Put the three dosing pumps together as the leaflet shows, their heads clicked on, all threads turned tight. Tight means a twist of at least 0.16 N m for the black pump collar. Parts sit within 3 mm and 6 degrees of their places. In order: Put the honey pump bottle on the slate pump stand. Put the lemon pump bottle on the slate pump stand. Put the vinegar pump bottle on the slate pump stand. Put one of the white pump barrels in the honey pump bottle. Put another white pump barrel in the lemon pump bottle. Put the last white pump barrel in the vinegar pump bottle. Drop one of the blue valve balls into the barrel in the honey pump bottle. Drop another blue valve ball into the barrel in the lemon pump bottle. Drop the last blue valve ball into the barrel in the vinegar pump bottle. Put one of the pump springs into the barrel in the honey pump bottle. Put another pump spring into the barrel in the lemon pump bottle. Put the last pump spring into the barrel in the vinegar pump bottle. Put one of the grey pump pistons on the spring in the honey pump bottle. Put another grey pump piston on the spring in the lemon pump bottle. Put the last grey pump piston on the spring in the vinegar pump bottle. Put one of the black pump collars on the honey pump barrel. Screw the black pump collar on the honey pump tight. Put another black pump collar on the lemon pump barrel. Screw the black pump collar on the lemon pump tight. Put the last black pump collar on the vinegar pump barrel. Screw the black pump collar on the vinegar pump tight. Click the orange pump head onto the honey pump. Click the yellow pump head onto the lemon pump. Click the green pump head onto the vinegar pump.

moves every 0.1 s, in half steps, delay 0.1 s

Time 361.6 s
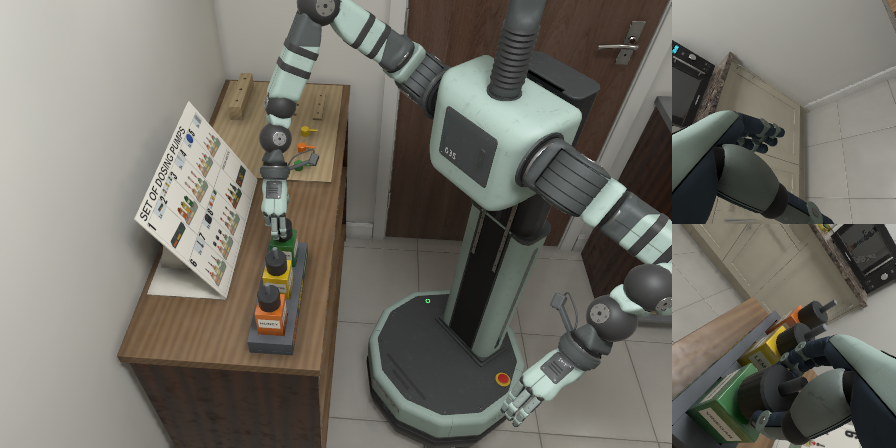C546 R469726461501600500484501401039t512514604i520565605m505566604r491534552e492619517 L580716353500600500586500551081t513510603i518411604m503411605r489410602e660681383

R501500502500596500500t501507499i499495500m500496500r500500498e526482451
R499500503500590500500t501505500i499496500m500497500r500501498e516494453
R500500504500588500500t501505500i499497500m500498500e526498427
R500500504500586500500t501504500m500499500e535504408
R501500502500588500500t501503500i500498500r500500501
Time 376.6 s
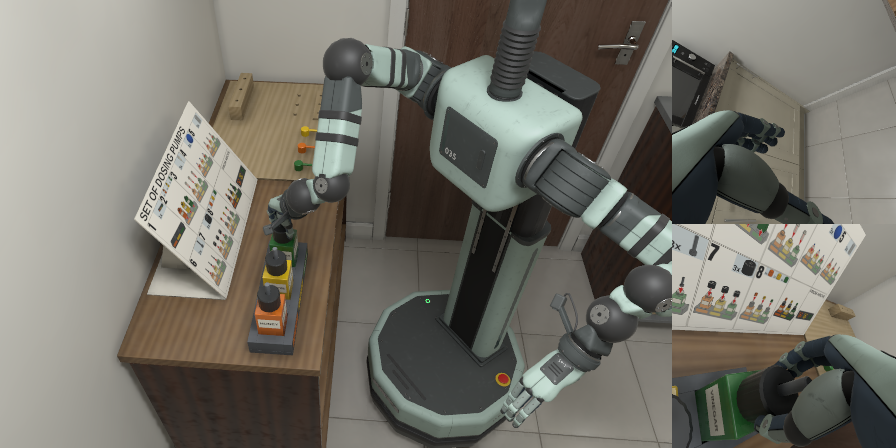C546 R469727461501600501449499586039t508514604i521565605m506565605r491536547e505629475 L580716353500600500586500551081t513510603i518411604m503411605r489410602e660681383

Rt511524494i497488498m499488497
R501498502500508500500
R500498504500520500500t511523495m499489497
R500498504500520500500t511522495i498488498
R501498502500512500500
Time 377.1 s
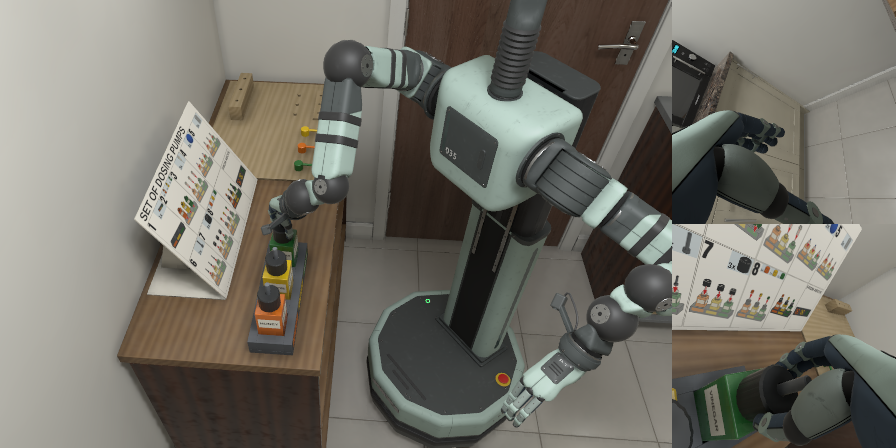C546 R469727461501600501454499589038t509514604i520565605m506565605r491536547e504630474 L580716353500600500586500551081t513510603i518411604m503411605r489410602e660681383

Rt513521495i498490498m499490497
R502498504t513518497i497491499m499491498
Rt512516497i497492499m499492498
R502498504500510500500
R499498503500520500500t511515497
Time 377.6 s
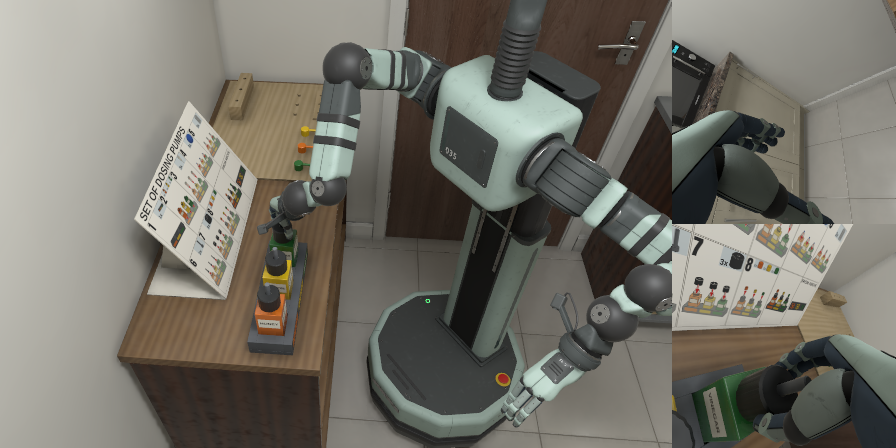C546 R469727461501600502459499591039t509514604i520565606m505565605r491536547e504631474 L580716353500600500586500551081t513510603i518411604m503411605r489410602e660681383

R499500503500520500500t512517497i498491498
R499500503t511520496i498488498
Rt510523494i498486497m500494498
R499500503498502501500t509524494i498485497m500493498
hold
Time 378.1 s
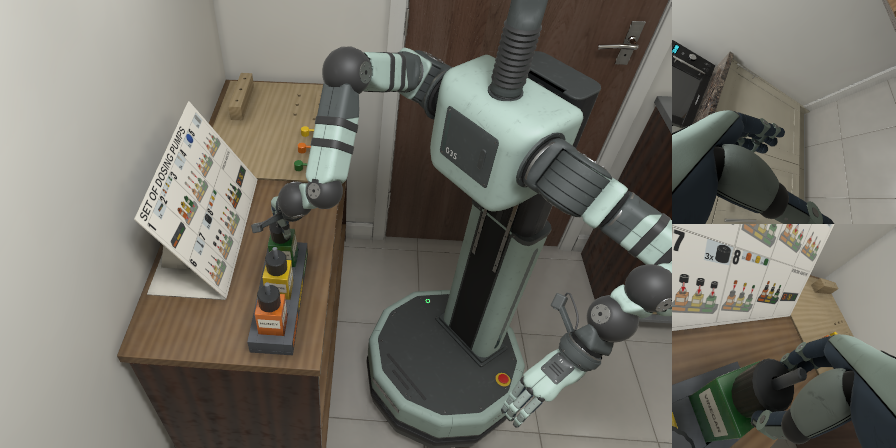C546 R469726461501600502468499595036t512516604i519566605m505562604r491536547e504633473 L580716353500600500586500551081t513510603i518411604m503411605r489410602e660681383

R497502503500502500500t509522494
R499502503500510500500
R499500503500520500500t510519495i499488498m500495499
R497500503500520500500t510518496i499489498m500496499
Rt510516496
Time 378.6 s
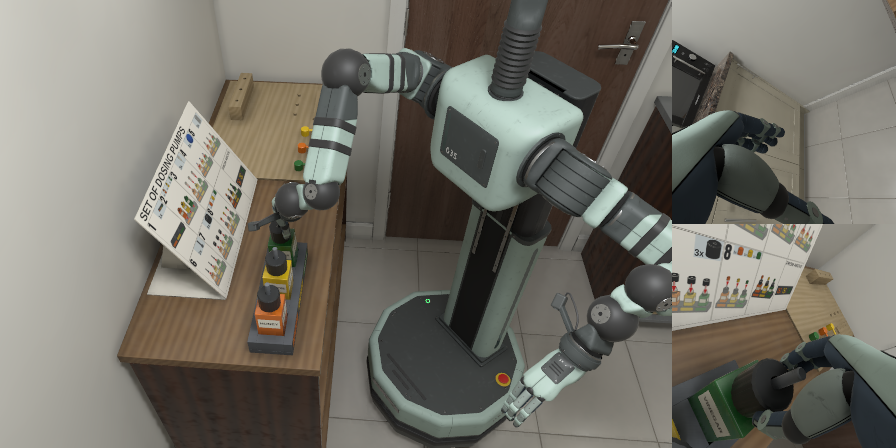C546 R469726461501600501476499597036t511516604i520566605m505562604r491536547e503634473 L580716353500600500586500551081t513510603i518411604m503411605r489410602e660681383

Rt510514497i498490498m500497499
Rt509513498
Ri498488499m500498500
R498502501500508500500t510514497i498487498
R498502501500520500500
R499502503500520500500e506512489
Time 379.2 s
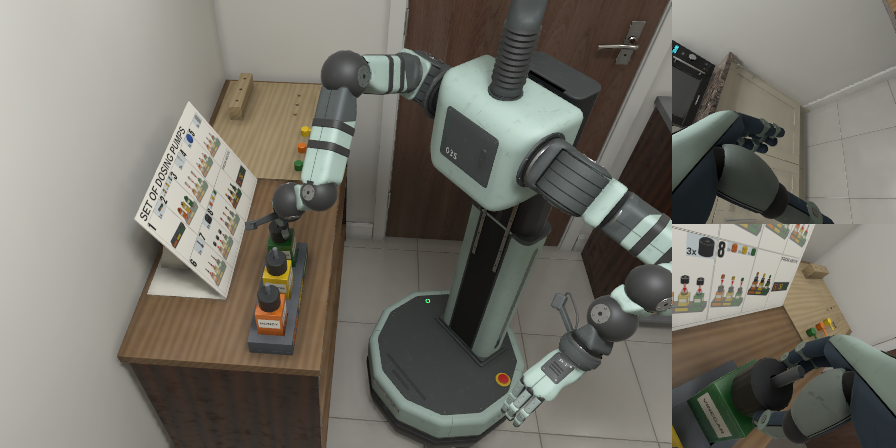C546 R469726461501600501480499598036t511516604i520567605m505562605r491536547e503635473 L580716353500600500586500551081t513510603i518411604m503411605r489410602e660681383

Rt508514497i498487498m500495499
hold
Rt508512498i499488498m500497499
Rt507510499i499491499m501500500
Rt503505500i500496500m501500500
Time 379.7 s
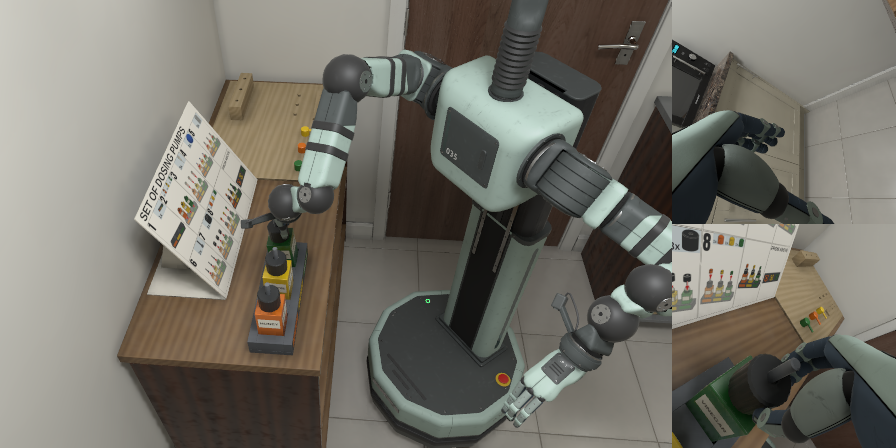C546 R470726461501600501489499599031t513518604i519565605m505557604r491536547e504636472 L580716353500600500586500551081t513510603i518411604m503411605r489410602e660681383

Rt500501500i500501500m500501500
R495502502500488500500t500500499
R497502503500472500500t501499500i500501500m499501500
R497500503500446500500m500501500
R497500503498420501500t501499501i501500500m501502501r500499502
R498500501498420501500t501509499i501495500m501497500r500498507
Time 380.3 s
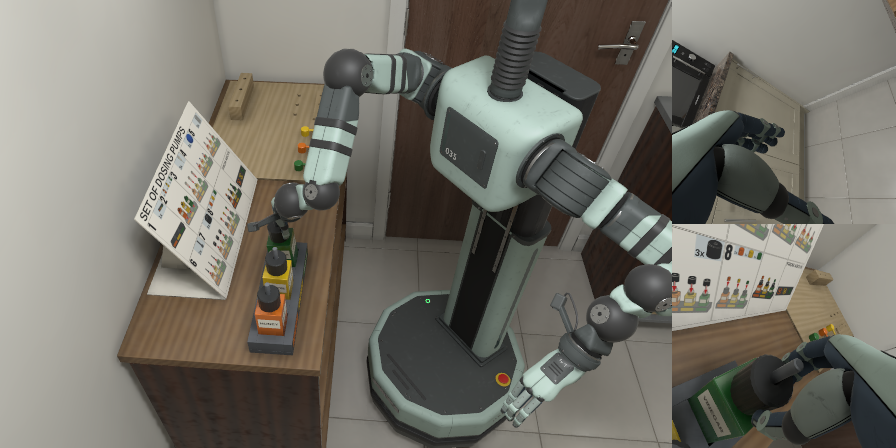C546 R469727462501600502467499595036t512515604i519568605m504559604r491536547e505632473 L580716353500600500586500551081t513510603i518411604m503411605r489410602e660681383

R502498499500440500500t502519496i500491499m501492498r500499505
R501498502500464500500t502521495i499489499m500491498r500500501
Rt502515496i499491498m500494498r500500498
Rt502510498i500493499m500496499r500500498
Rt501507499m500498500r500500498
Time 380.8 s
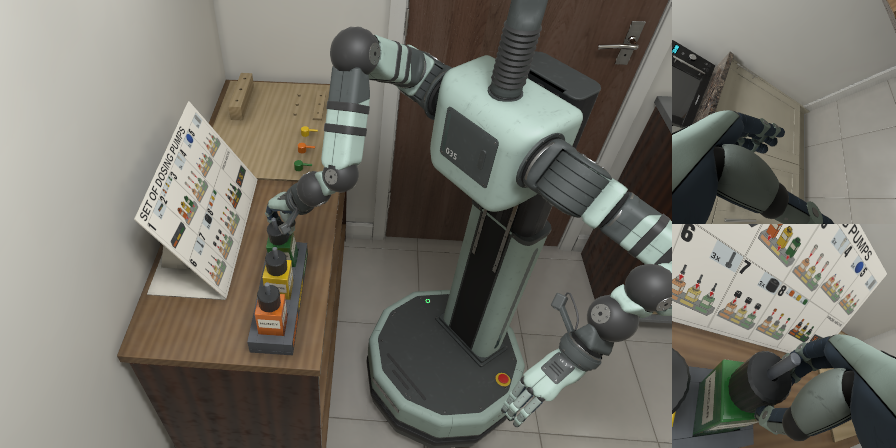C546 R469726462501600502428499569028t512520604i519566605m505556604r491534551e507625477 L580716353500600500586500551081t513510603i518411604m503411605r489410602e660681383

Rt501506499i500495500m500499500r500501498
Rt501505500i500496500m500501501
R499500503500502500500t501503500i500497500
Rt501502500i500498500m500502501
Rt502501500r500500501
R501502502500502500500r500499502
R501502502500512500500t501501500i500498500r500499503
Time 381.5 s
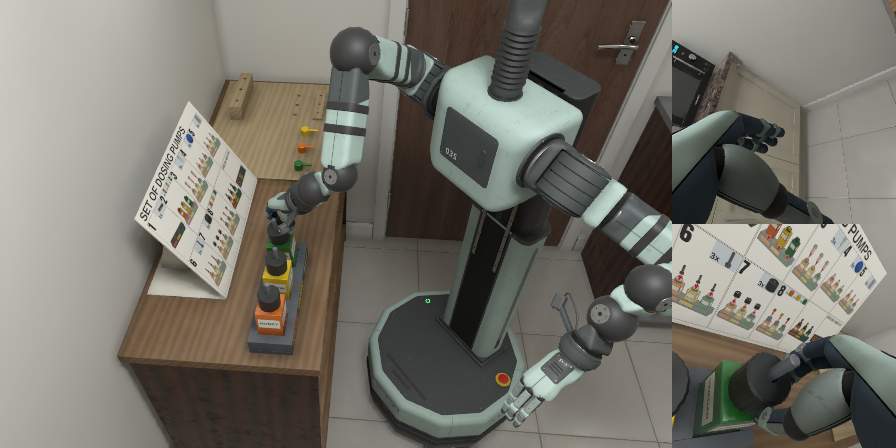C546 R469726462501600502429499570031t512518605i519566605m505557605r491535549e507625477 L580716353500600500586500551081t513510603i518411604m503411605r489410602e660681383

R501500502498526501500t501501500r500499503
R501500502500534500500i500499500
R498500501500538500500m500501500r500500502
R499500503500530500500t502500500
R499500503500514500500
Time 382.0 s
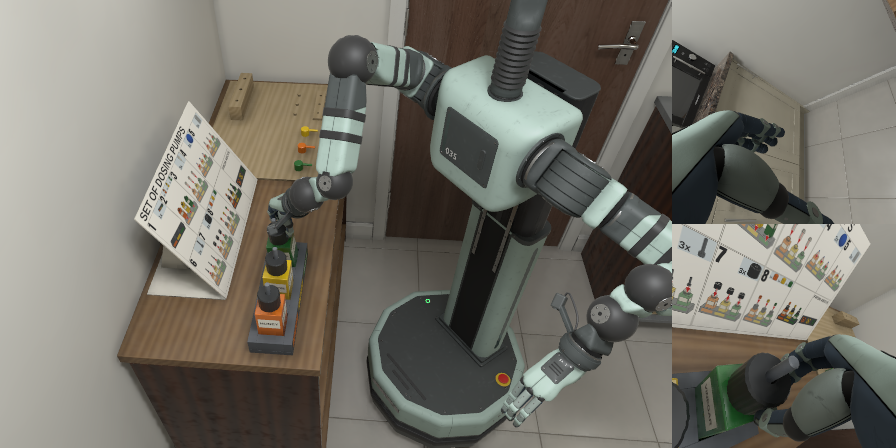C546 R469727461501600501447499585032t510518605i519565605m505558605r491534553e506629474 L580716353500600500586500551081t513510603i518411604m503411605r489410602e660681383

Rt504499500i501497500m500504500r500500502
Rt504499500
Rt505499500r500500502
R499500503498508501500t505500500i500498500
R499500503498520501500
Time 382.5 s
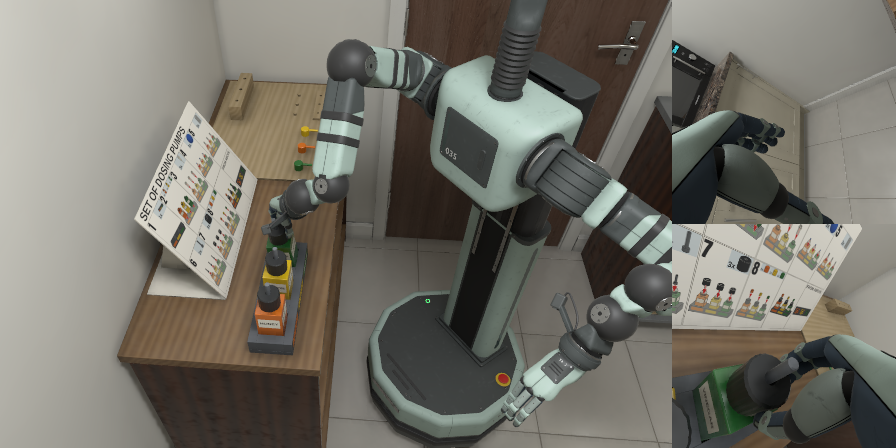C546 R469727461501600502452499588035t510516604i520564606m505562605r491534555e506630474 L580716353500600500586500551081t513510603i518411604m503411605r489410602e660681383

R498498501500520500500t505501500i499498500
Rt504503500i499497500
Rt504503500i499497499
R500500504t504504500
Rt504505500i500497499
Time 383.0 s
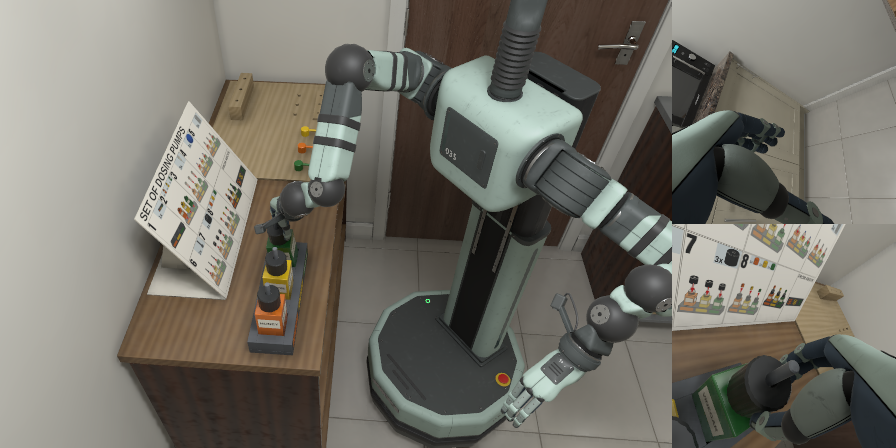C546 R469727461501600501462499593037t512514605i520563606m505562605r491534556e505631473 L580716353500600500586500551081t513510603i518411604m503411605r489410602e660681383

R500500504500508500500
R499498503500518500500t504506500i500497500
R499500503500518500500
R497500503t504507499i500497500
Rt505507499
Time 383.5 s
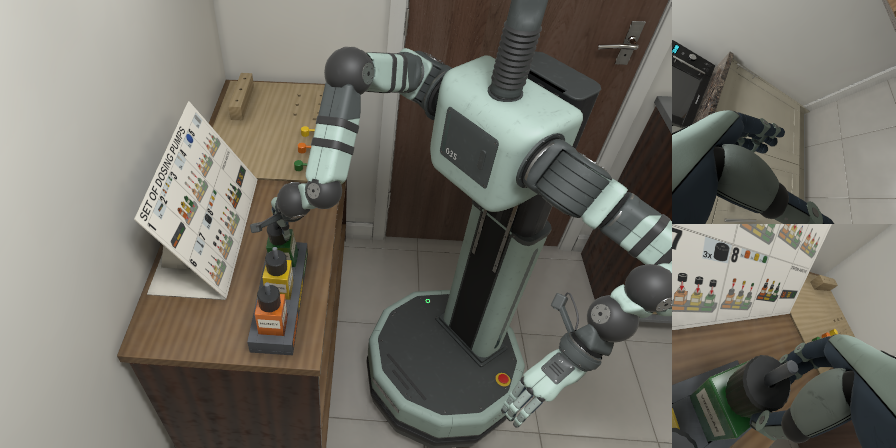C546 R469727461501600501471499596036t512514605i520562605m505562605r491534556e505633473 L580716353500600500586500551081t513510603i518411604m503411605r489410602e660681383

hold
Rm500501500
Rt506503499i500501500m500504500
Rt506499500i500506500m500507500
R497500503500492500500t506494500i500511500m500510500
R497498503500476500500t506493500i500510500
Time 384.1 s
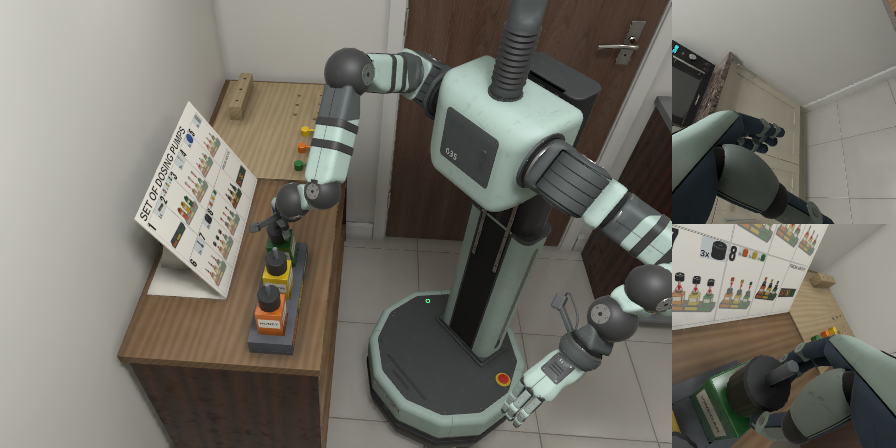C546 R469727461501600501471499596041t513513604i520566605m505567605r491534556e505633473 L580716353500600500586500551081t513510603i518411604m503411605r489410602e660681383

R500498504500454500500t504494500i500506500
R502498505498434501500t500496500
R502498504498422501500t496498500
R502498504500420500500t495501500
R502500504500430500500t496505500i500497500m500496500
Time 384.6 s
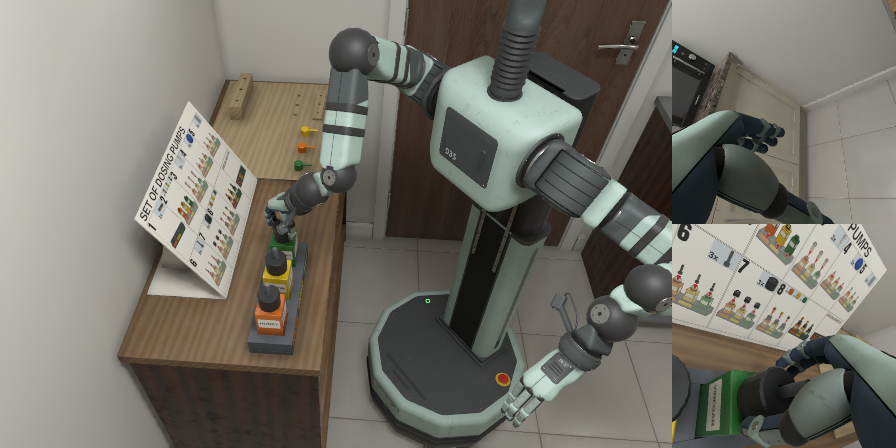C546 R469727461501600501424500565055t515506605i520574606m505573605r491534556e507625476 L580716353500600500586500551081t513510603i518411604m503411605r489410602e660681383

R499500503498450501500t498507500i500493500m500493500
R499500503498472501500t499505500i500490500m500490500
R501500502500490500500t500504500i500496500m500495500
Rt500499500i500496500m500495500
Rt501508499i499496499m500496499
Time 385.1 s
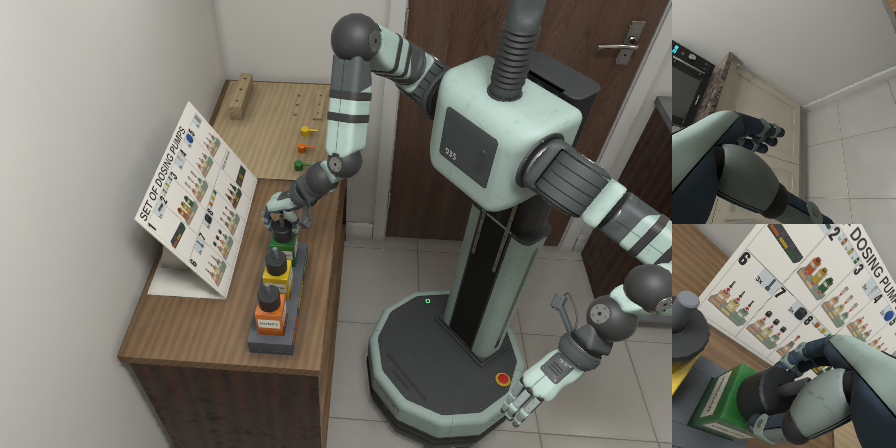C546 R469727462501600501407500538043t512511605i520566606m505565606r491534556e508620480 L580716353500600500586500551081t513510603i518411604m503411605r489410602e660681383

Rt502523496i499488498m500489497r500500498
Rt503537489i498482496m500483494
Rt504538486i498481495m500482493r500500497
R499498503500502500500t504538486i498480495m499480493
Rt503534488i498481495m499482493r500500498
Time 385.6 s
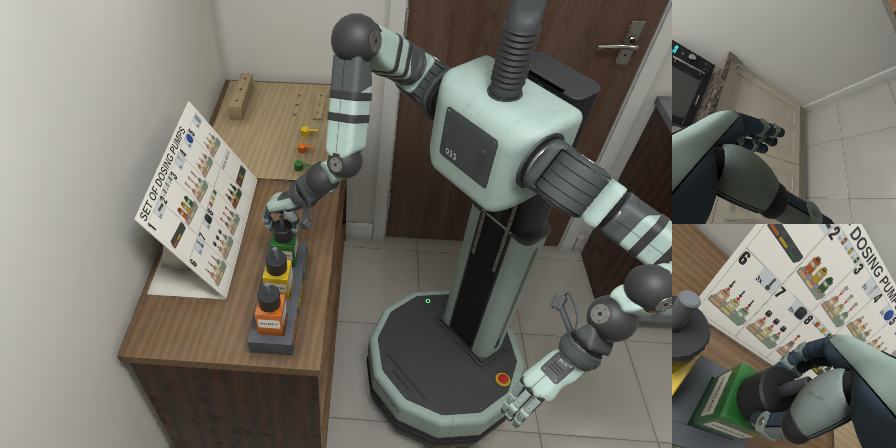C546 R469727461501600502408500538038t513514604i520564605m506564605r491534553e508620480 L580716353500600500586500551081t513510603i518411604m503411605r489410602e660681383

Rt503530491i498483496m499484495r500500498
R502498504500518500500t502524494i499487497m500487496r500500498
R502498504500544500500t501518497i499490499m501490498r500500498
R501498502500560500500t502513498i499492499m501492498r500500498
R502498504500566500500t506510499i499495500m500493499r500501498
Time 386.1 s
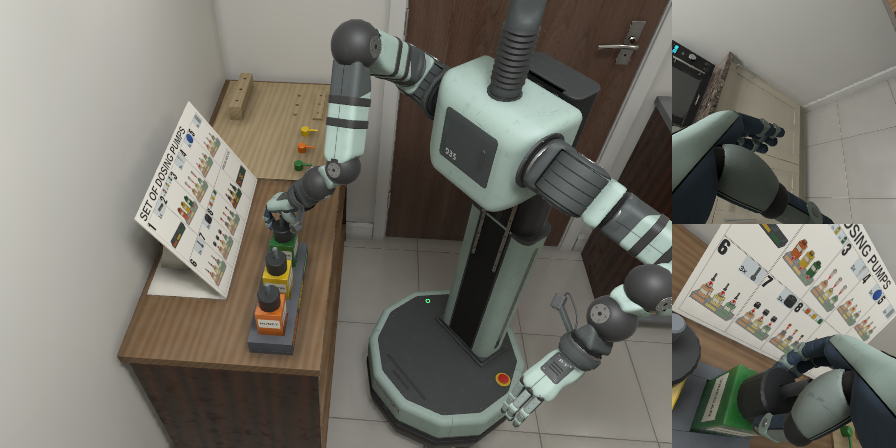C546 R468727461501600501418500557039t507513604i521563605m506564606r491534550e508622479 L580716353500600500586500551081t513510603i518411604m503411605r489410602e660681383

R504500505500552500500t509508500i499498500m499494499r500501498
R504500505500524500500t508507500m498494499
Rt508511499i498497499m498491497r500501499
Rt504516497i498494499m499489497
Rt501518497i499494499m499488497
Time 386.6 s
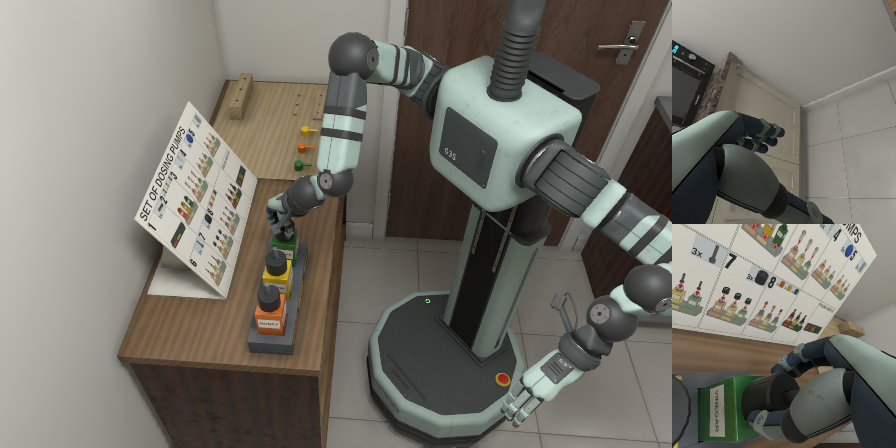C546 R468726461501600501438499579038t515513605i520561605m506565606r491536548e507627475 L580716353500600500586500551081t513510603i518411604m503411605r489410602e660681383

Rt501519496i499493499m499487497
R503502503500508500500r500500499
R504500505500518500500t501517497i499495499m499488497
R504500505499518498500t501515497m499489497
Rt503514497i500496499m499490497
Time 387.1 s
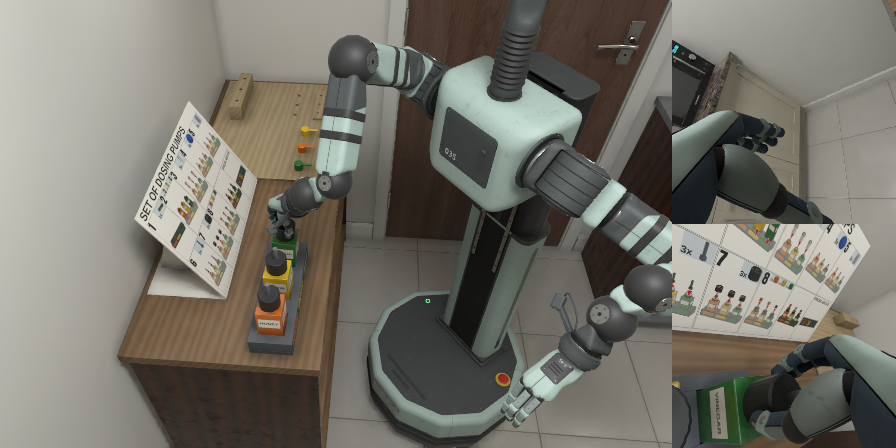C546 R468726461500600501445499583036t512514605i520561605m506565606r491536547e507628475 L580716353500600500586500551081t513510603i518411604m503411605r489410602e660681383

R504502505t504512498i500498500
Rm499491498
Rt504513498m499489497
Rt504512498
Rt502506500i500499500m500495499
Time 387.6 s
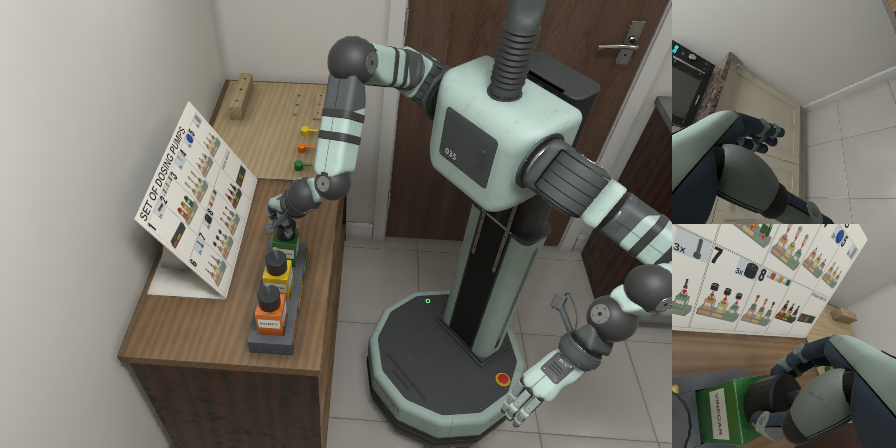C546 R469726461501600501447499585037t512514604i520561605m506565606r491536547e507628475 L580716353500600500586500551081t513510603i518411604m503411605r489410602e660681383

Rt499500500i500501500m500500501
R502502504500486500500t500499500m500501500
R502502504500468500500i500501500
R502500504499442498500t500499500i500501500m500501500
R500500504499414498500t499499500i500502500m500502500
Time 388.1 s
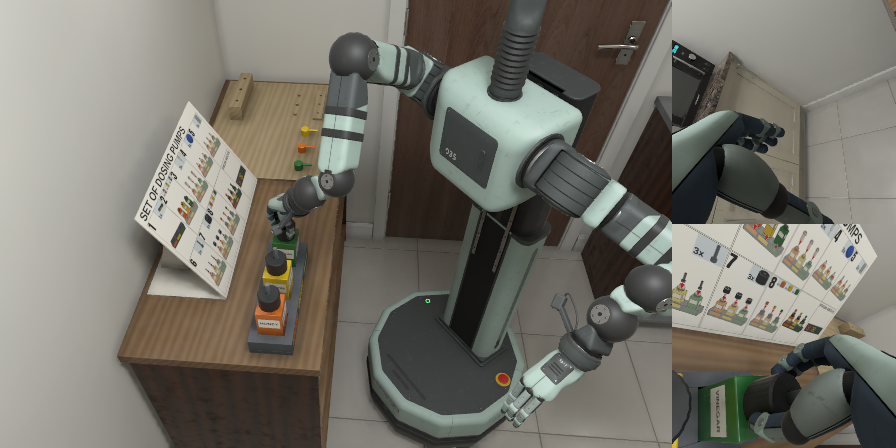C546 R469727461501600501433499574040t513512605i520562605m506567606r491536547e507627475 L580716353500600500586500551081t513510603i518411604m503411605r489410602e660681383

R501500506500398500500t499495500i500506500m500505500r500500501
R500498504498394501500t499497500i499508500r500498506
R500498504498410501500t500501500i499500500m499494500r500498509
R501500502498434501500t500501500i500499500m499494500
R501500502500462500500i500500499
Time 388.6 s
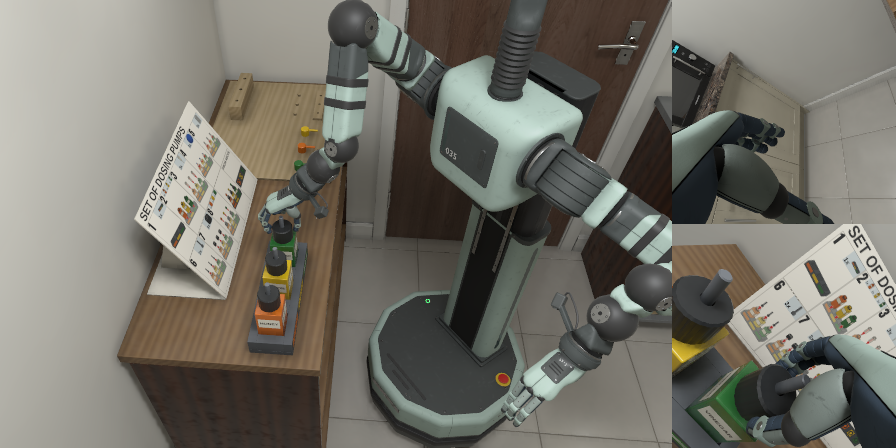C546 R469727462500600501400500496046t512509605i520568606m505568606r492534553e507617486 L580716353500600500586500551081t513510603i518411604m503411605r489410602e660681383

Rt500501500i500499500m500499499r500500501
R501498502t501517497i499492499m500492497r500500499
Rt503532492i499484498m500485495r500500497
Rt504538486i498480495m500481493
Rt504536487
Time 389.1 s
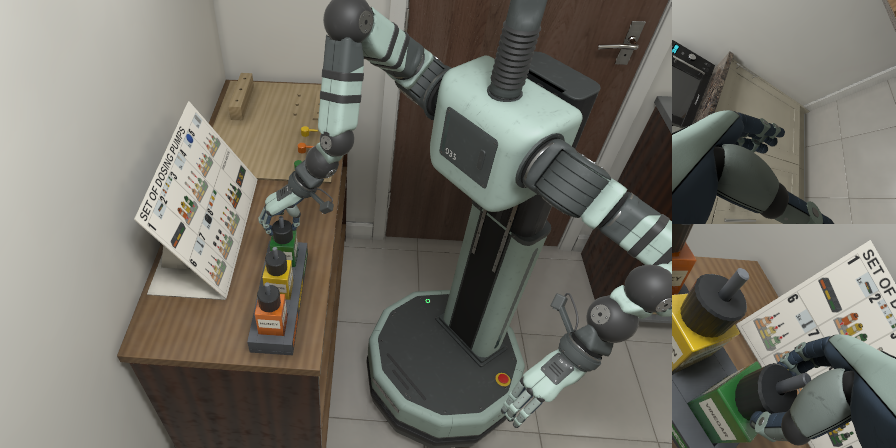C546 R469727461500600502401501485038t512514604i520565605m505564605r491534554e505616490 L580716353500600500586500551081t513510603i518411604m503411605r489410602e660681383

Rt504536487i498480495m499480493r500500498
R501498502500502500500t503533489i498481496m499482494r500500498
Rt503528492i499485497m499485496r500500498
Rt502522495i499488498m500489497r500500498
R501498502498518501500t502516497i499491499m500491498r500500498
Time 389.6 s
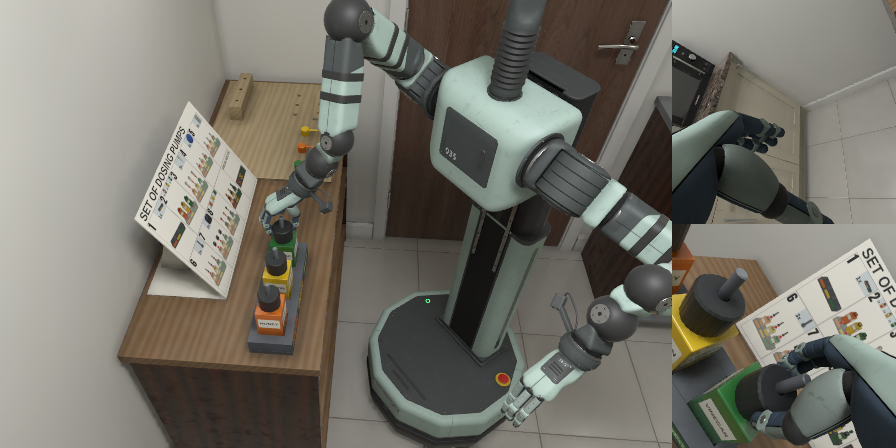C546 R469727462500600502401501486037t512514604i520565605m505563605r492534551e505616490 L580716353500600500586500551081t513510603i518411604m503411605r489410602e660681383

R501498502500544500500t502512498i499493499m500493498r500501498
R501498502500560500500t503509499i499495499m500495499r500501498
R501500502500568500500t506508499i499497499m500495499
R503498501500570500500t510511499i499496499m500494498r500501499
R503500501500568500500t508515498i499492499m500495499
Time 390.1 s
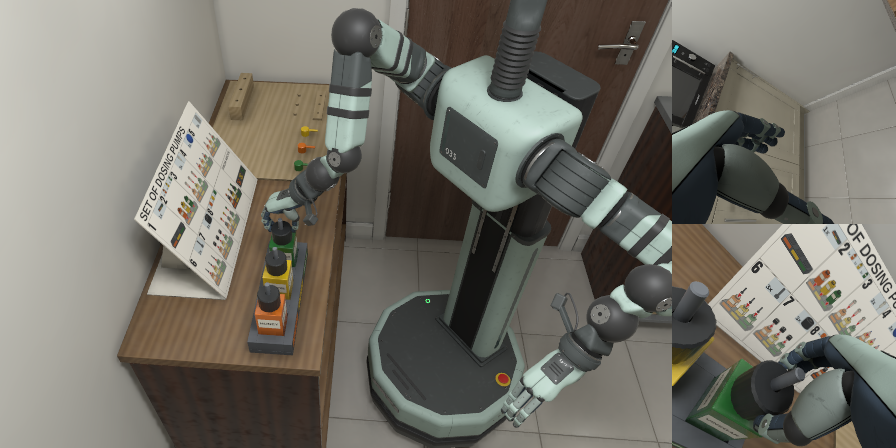C546 R469727462501600501405500533036t509514604i520565605m505560605r491535548e508619482 L580716353500600500586500551081t513510603i518411604m503411605r489410602e660681383

R500500500500550500500t507517497i499490499m500494499r500501499
R497500499498524501500t508515497m500496499
Rt510510499i499494500m500499500
R496500500500500500500t511506499i499496499m500502500
Rt509503500i499497499m500503501
Rt508501500i499499499m500504501r500500501
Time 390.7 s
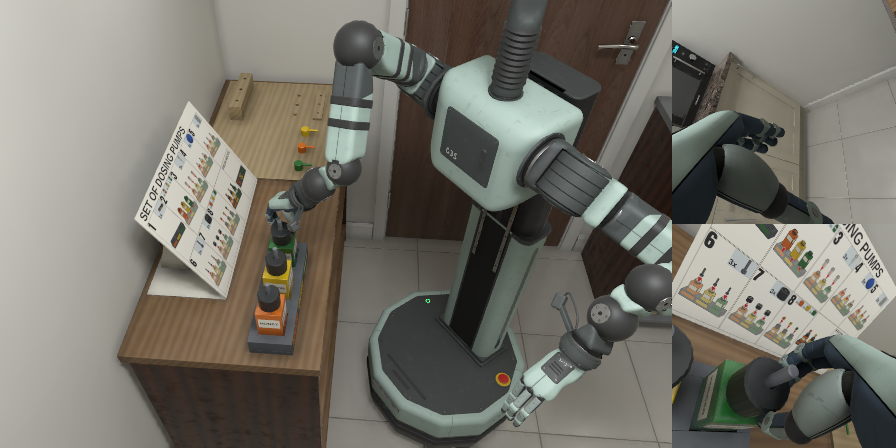C546 R469726462501600501419500559030t508517604i520563605m505556604r491536547e509623478 L580716353500600500586500551081t513510603i518411604m503411605r489410602e660681383

R495500498498508501500t507500500r500499502
R497500497498518501500i500500501m500503500r500499503
R497500499500518500500t506503500i500499500m500501500r500499503
Rt506509500i500497500m500499500
Rt506514498i500494499m500495499r500501500
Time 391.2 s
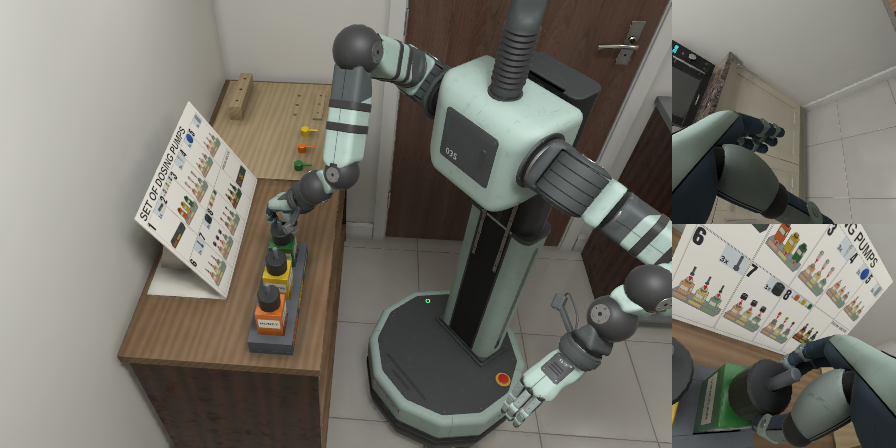C546 R469727461501600501425500566037t510513604i519564605m505560604r491535550e508624476 L580716353500600500586500551081t513510603i518411604m503411605r489410602e660681383

Rt507519497i499492499m500493498r500501498
Rt506516498m500496499
Rt506514498r500501498
Rt505510499i499492499r500500498
Rt503505500i500496500m500499500r500500499
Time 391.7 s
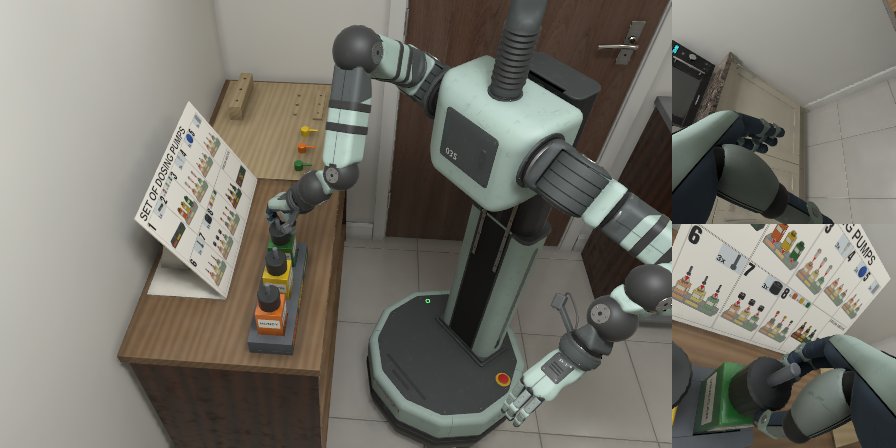C546 R469726461501600501426500567033t511516604i520565606m505558604r491536548e508624476 L580716353500600500586500551081t513510603i518411604m503411605r489410602e660681383

Rt500500499i500499500m500500499r500500501
Rt500500499i500501500m500501500
Rt500499500r500500501
Ri500501500m500501500
Rt501499500i500502500m500502500
Rt501495500i500505500m500507500r500499501
Rt502491500i500508500m500515501r500499503
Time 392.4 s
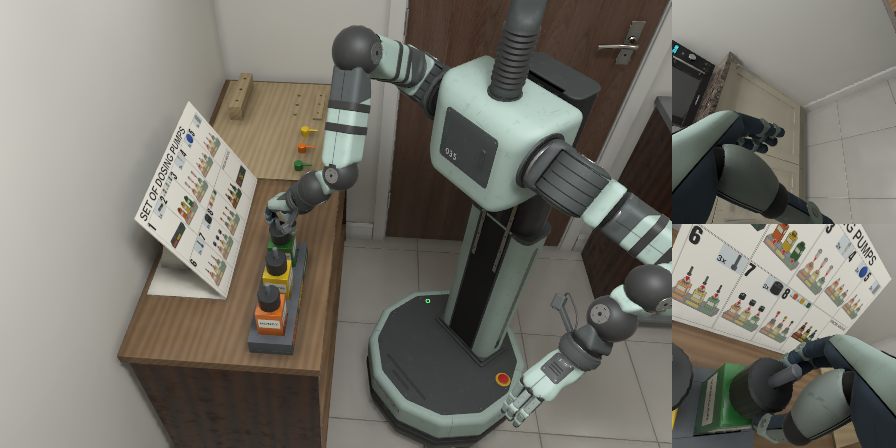C546 R469727461501600501426500567038t510513604i520567606m505560604r491536549e508624476 L580716353500600500586500551081t513510603i518411604m503411605r489410602e660681383

Rt503490500m500513501r500499504
Rt502494501i500503500r500499504
Rt501499500m500502500r500499504
hold
Rt500502500
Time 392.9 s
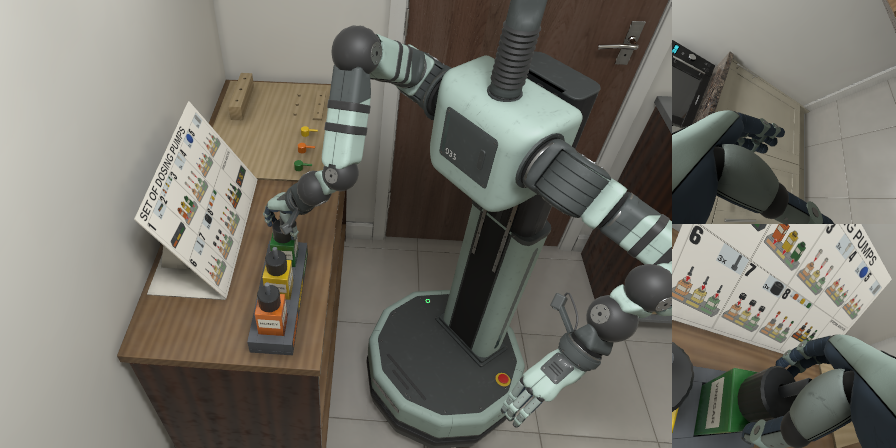C546 R469727461501600501425500567057t513504605i520574606m505573605r492534554e508624476 L580716353500600500586500551081t513510603i518411604m503411605r489410602e660681383

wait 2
Rt500502500m500498500
Rt500506500i500496500m500495500
Rt500509500i500492500m500491500
Rt500506500i500490500m500495500
Rt500504500i500496500m500495500
Rt500499500m501500500
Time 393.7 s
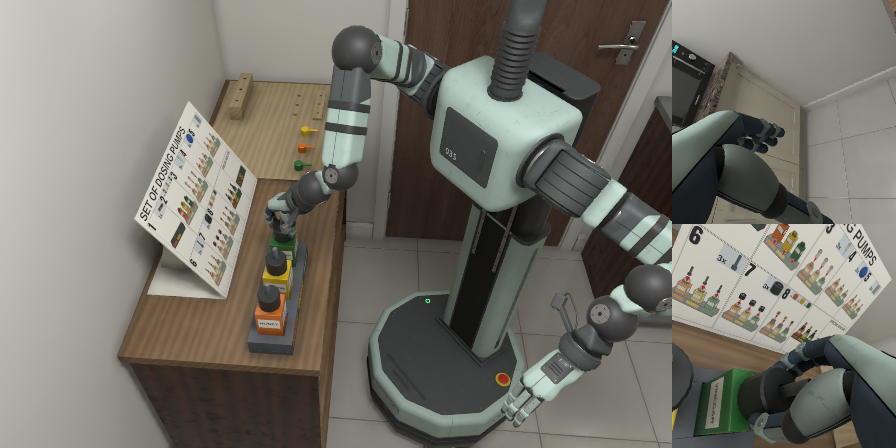C546 R469727461501600501426500567043t513512605i520567606m505567605r492534555e508624476 L580716353500600500586500551081t513510603i518411604m503411605r489410602e660681383

Rt501515498i499493499m500493499r500500499
Rt502530492i498485497m500486496r500500497
Rt504538486i498480495m499481494
hold
Ri498479494m500480493r500500498
Rt503533488i498480495m500481494r500500498
Rt502528492i498483497m500484496r500500498
R502498504500502500500t501520495i498488498m500489497r500500498
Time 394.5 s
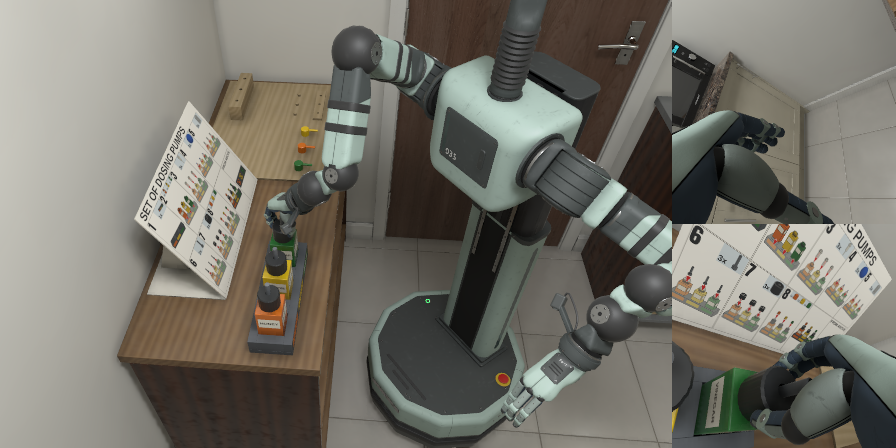C546 R469727461501600501425500567038t513515604i521565605m505565605r492534551e508624476 L580716353500600500586500551081t513510603i518411604m503411605r489410602e660681383

R502498504500514500500t501515497i498491499m501492498r500501498
R499500503500520500500t501511498i498493499m501493499r500501498
R499500503500514500500t502509499i499494499m500495499r500501498
Rt503511499m500494499
Rt503518497i499491499m500491498r500501499
